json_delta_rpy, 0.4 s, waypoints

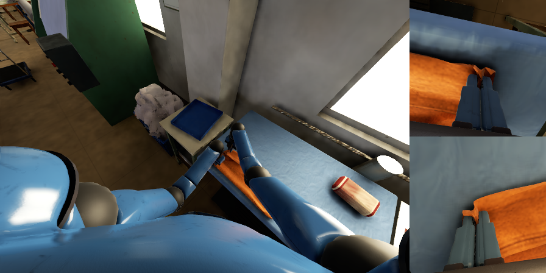R 597 -81 847, -5 3 -100, -56 -83 0, 6. L 485 4 848, 8 -5 -100, 56 83 0, 5. Base. Head 10 55. Camera 102 12 1682, 56 10 -82, 18 -98 0

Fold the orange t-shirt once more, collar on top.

{"right": {"position": {"x": 5.7, "y": 9.1, "z": 29.5}, "rotation": {"roll": 0.4, "pitch": 0.7, "yaw": 0.0}, "grip": 0.07}, "left": {"position": {"x": 6.1, "y": 9.3, "z": 28.2}, "rotation": {"roll": -0.9, "pitch": -0.6, "yaw": 0.0}, "grip": 0.00}, "base": {"forward": 0.1, "left": -0.1, "turn_left": 0.0}}
